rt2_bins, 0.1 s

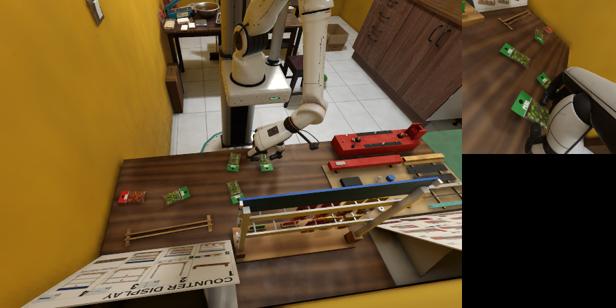R 442 11 25, -7 -1 -100, -1 -100 1, 24, tips 23 34 155, 24 97 156, 9 62 97, -14 57 87, -30 57 78. Base. Camera 940 -200 743, -60 9 -79, 13 99 1

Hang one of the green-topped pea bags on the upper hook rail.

0 142 123 138 123 114 131 237 128 128 128 128 128 128 128 128 127 128 128 127 128 128 128 128 128 128
